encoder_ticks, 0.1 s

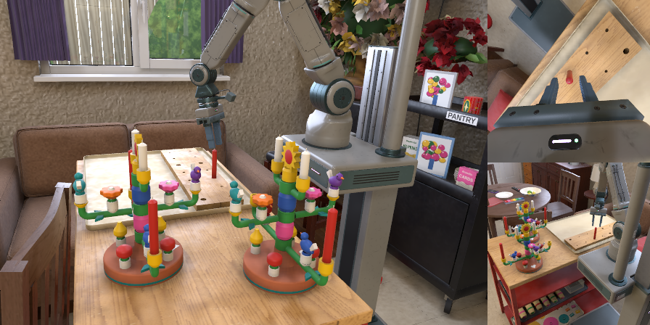R joints -2 28 -25 123 22 45 2, 415 -107 147, -15 14 -98, 66 75 0, 40. Torso joints 589. Base. Camera 741 1062 493, -33 -89 -32, -94 33 4
2030,2366,1762,3445,2302,2566,2067,40,589,0,0,2048

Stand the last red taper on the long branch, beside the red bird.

2041,2392,1776,3449,2322,2538,2055,40,589,0,0,2048
